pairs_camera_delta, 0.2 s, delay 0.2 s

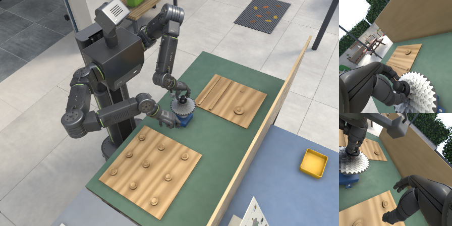R -3 57 1299, 4 62 78, 100 0 -5, 60, tips 12 3 105, 20 76 105, 5 76 105, -8 34 55, -18 33 50. L 68 -81 1429, 7 61 79, -87 42 -25, 34, tips 13 -16 105, 20 -62 105, 5 -62 106, -9 -34 55, -18 -33 50. Base. Camera 1259, -4 -62 -78

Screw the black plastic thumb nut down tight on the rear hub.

R: position x=+0 y=-1 z=+0 rotation rx=-0.1 ry=-0.1 rz=-0.1 grip=-1 thumb thumb_x=+0 thumb_y=+1 thumb_z=+0 index index_x=+0 index_y=+0 index_z=+0 middle middle_x=+0 middle_y=+0 middle_z=+0 ring ring_x=+0 ring_y=+0 ring_z=-1 little little_x=-1 little_y=+0 little_z=+0 | L: position x=+0 y=+0 z=+0 rotation rx=+0.2 ry=-0.9 rz=-1.3 grip=-2 thumb thumb_x=-1 thumb_y=-1 thumb_z=+0 index index_x=+0 index_y=+0 index_z=+0 middle middle_x=+0 middle_y=+2 middle_z=+0 ring ring_x=+0 ring_y=+0 ring_z=-1 little little_x=+0 little_y=+0 little_z=+0 | base forward=+0 left=+0 turn_left=+0.0
